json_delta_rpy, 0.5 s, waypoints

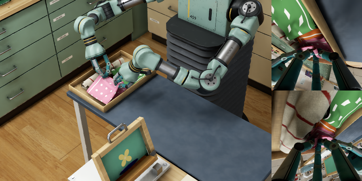R 548 -216 64, 15 56 -82, -8 83 55, 0, tips 0 -8 149, 8 5 148, -3 6 148. L 546 -119 63, 15 -55 -82, 8 83 -55, 0, tips 0 8 149, 6 -5 149, -5 -6 149. Base. Camera 1540 979 1324, -53 -53 -66, -68 74 -5

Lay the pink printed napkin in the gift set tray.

{"right": {"position": {"x": -0.8, "y": -2.8, "z": 6.0}, "rotation": {"roll": 0.2, "pitch": 0.5, "yaw": -0.1}, "grip": 0.20, "thumb": {"thumb_x": 0.0, "thumb_y": -14.1, "thumb_z": -2.8}, "index": {"index_x": 11.3, "index_y": 5.6, "index_z": -2.2}, "middle": {"middle_x": -17.8, "middle_y": 4.5, "middle_z": -1.3}}, "left": {"position": {"x": -1.0, "y": 3.3, "z": 2.8}, "rotation": {"roll": 0.1, "pitch": 0.0, "yaw": 0.1}, "grip": 0.19, "thumb": {"thumb_x": 0.0, "thumb_y": 15.0, "thumb_z": -2.8}, "index": {"index_x": 14.4, "index_y": -4.9, "index_z": -3.0}, "middle": {"middle_x": -14.8, "middle_y": -4.5, "middle_z": -2.9}}, "base": {"forward": -0.1, "left": 0.4, "turn_left": 0.0}}
